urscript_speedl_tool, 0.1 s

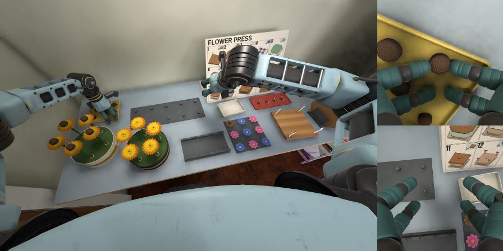R 106 368 387, -7 84 54, 99 0 13, 58, tips 19 -37 131, 19 37 131, -19 37 131, -19 -37 131. L -413 556 394, 1 100 0, 57 0 -82, 18, tips 19 17 107, 19 -17 107, -19 -13 106, -19 13 106. Base. Camera 551, 0 86 51, 100 0 0

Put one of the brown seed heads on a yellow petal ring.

speedl(in_tool([0.003, -0.003, 0.004, 0.00, 0.00, 0.00]), a=5) # right
rq_move(124) # right
set_thumb([0.000, 0.000, 0.000]) # right
set_index([0.000, 0.000, 0.000]) # right
set_middle([0.000, 0.000, 0.000]) # right
set_ring([0.000, 0.000, 0.000]) # right
speedl(in_tool([0.005, 0.008, -0.054, 0.00, 0.00, 0.00]), a=5) # left
rq_move(247) # left
set_thumb([0.000, 0.000, 0.000]) # left
set_index([0.000, 0.000, 0.000]) # left
set_middle([0.000, 0.000, 0.000]) # left
set_ring([0.000, 0.000, 0.000]) # left
set_base([0.000, 0.000, 0.00])
